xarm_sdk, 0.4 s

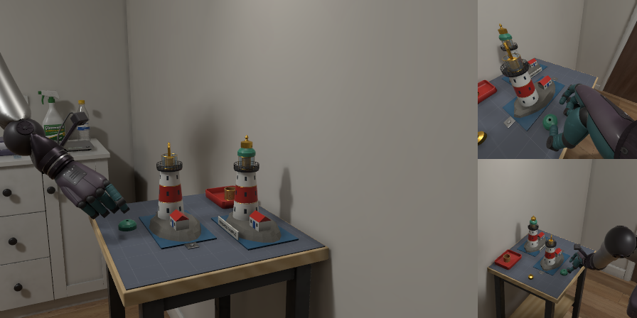R 503 33 49, 56 25 -79, 41 -91 0, 30, tips 15 16 109, 16 78 110, 6 43 73, -10 40 65, -22 39 59. Base. Camera 469 -854 346, 31 92 -22, 95 -32 1
arm.set_servo_cartesian([503.1, 32.6, 49.4, -179.8, -37.9, 24.0])
arm.set_gripper_position(264)
arm.move_thumb(15.4, 16.0, 108.7)
arm.move_index(15.6, 78.1, 109.7)
arm.move_middle(6.5, 43.4, 73.4)
arm.move_ring(-9.7, 40.1, 65.4)
arm.move_little(-21.6, 39.2, 59.0)
base.move(0.0, 0.0, 0.0)

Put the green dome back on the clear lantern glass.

arm.set_servo_cartesian([497.8, 32.8, 39.4, -180.0, -37.0, 23.1])
arm.set_gripper_position(257)
arm.move_thumb(15.5, 15.5, 107.1)
arm.move_index(15.8, 76.8, 108.5)
arm.move_middle(6.5, 43.5, 74.4)
arm.move_ring(-9.7, 40.2, 66.6)
arm.move_little(-20.7, 39.2, 59.1)
base.move(-0.1, -0.1, 0.0)
